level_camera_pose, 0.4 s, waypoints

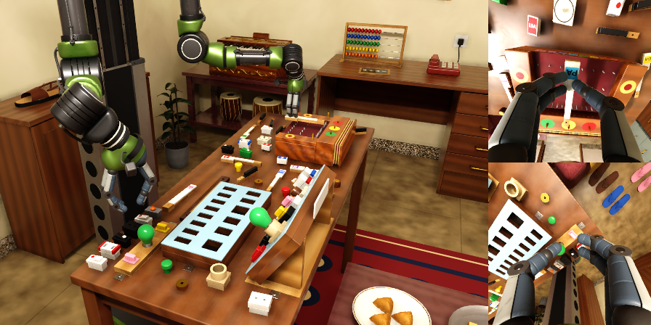R -246 491 783, 0 100 0, -87 0 -49, 24, tips 0 -21 145, 12 20 147, -12 20 147. L 192 569 1546, -1 100 0, 38 1 93, 6, tips 0 12 145, 12 -11 147, -12 -11 147. Base. Camera 1511, 0 45 89, 100 0 0
R439623446500600500413500451024t500500500i500500500m500500500 L548642636499600500538501593006t500500500i500500500m500500500 B500500500

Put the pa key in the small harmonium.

L549645637500600499539500592000t500494498i500505498m500505498
